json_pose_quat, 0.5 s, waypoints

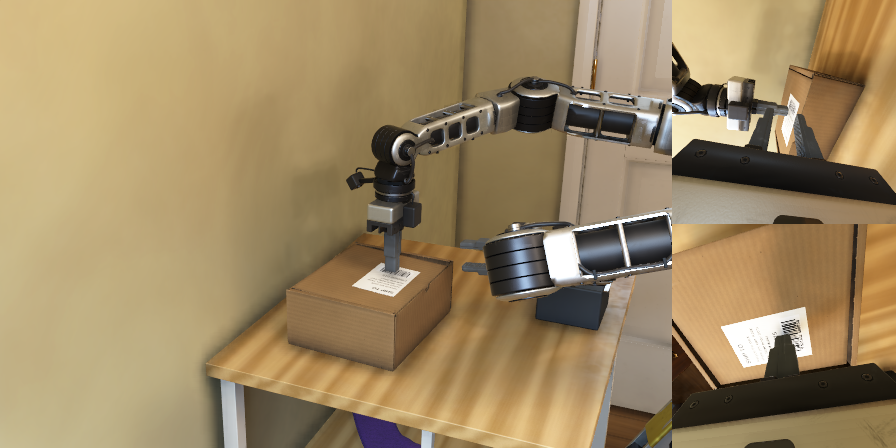R 554 -52 117, 0 0 -100, -25 -97 0, 0. L 424 -57 142, 95 -29 -14, -14 4 -99, 29. Base. Camera 337 1217 652, 23 -91 -34, -97 -24 0
{"right": {"position": [0.554, -0.052, 0.117], "rotation": [0.001, -0.992, 0.127, -0.001], "gripper": 0.000}, "left": {"position": [0.424, -0.057, 0.142], "rotation": [0.390, -0.449, 0.608, -0.526], "gripper": 0.029}, "base": [0.000, 0.000, 0.000]}

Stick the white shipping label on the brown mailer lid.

{"right": {"position": [0.549, -0.073, 0.108], "rotation": [0.001, -0.992, 0.128, -0.001]}, "base": [0.000, 0.000, -0.001]}
